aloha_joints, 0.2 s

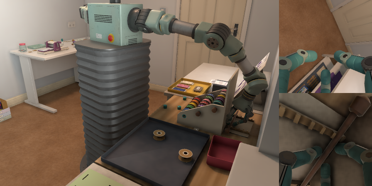R joints 55 85 -117 55 163 -66 -139, 183 -676 29, -5 29 -96, -16 94 29, 29, tips 0 -15 146, 22 13 146, -23 13 147. L joints 92 68 -86 127 80 -98 -75, 538 367 358, 68 19 -71, 68 18 71, 33, tips 0 25 146, 21 -12 147, -22 -12 147. Torso joints 411. Base. Camera -856 -983 594, 68 62 -39, 67 -74 1
[1.604, 1.193, -1.500, 2.209, 1.402, -1.705, -1.308, 0.24, 0.000, 0.025, 0.146, 0.021, -0.012, 0.147, -0.022, -0.012, 0.147, 0.967, 1.485, -2.049, 0.966, 2.842, -1.153, -2.421, 0.21, 0.000, -0.015, 0.146, 0.022, 0.013, 0.146, -0.023, 0.013, 0.147, 0.411, 0.000, 0.000, 0.000]

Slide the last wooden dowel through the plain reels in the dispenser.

[1.604, 1.192, -1.500, 2.209, 1.401, -1.705, -1.308, 0.24, 0.000, 0.025, 0.147, 0.021, -0.013, 0.147, -0.021, -0.013, 0.147, 0.965, 1.484, -2.050, 0.966, 2.843, -1.151, -2.423, 0.21, 0.000, -0.016, 0.147, 0.024, 0.014, 0.147, -0.023, 0.014, 0.147, 0.411, 0.000, 0.000, 0.000]
